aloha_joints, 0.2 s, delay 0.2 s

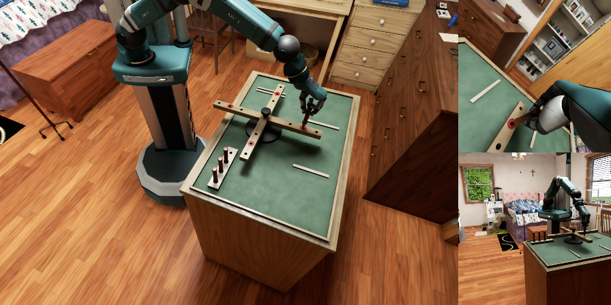R joints -64 48 67 29 -2, 365 661 172, 2 -1 -100, 41 91 0, 3, tips 15 35 124, 15 61 125, 7 45 63. Torso joints 650. Base. Camera 1004 405 767, -61 -2 -79, -2 100 -1
[-1.118, 0.833, 1.166, 0.499, -0.032, 0.03, 0.015, 0.035, 0.124, 0.015, 0.061, 0.125, 0.007, 0.045, 0.063, 0.650, 0.000, 0.000, 0.000]

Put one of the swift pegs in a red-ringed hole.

[-1.121, 0.840, 1.166, 0.486, -0.028, 0.00, 0.016, 0.050, 0.119, 0.018, 0.046, 0.120, 0.007, 0.045, 0.063, 0.650, 0.000, 0.000, 0.000]
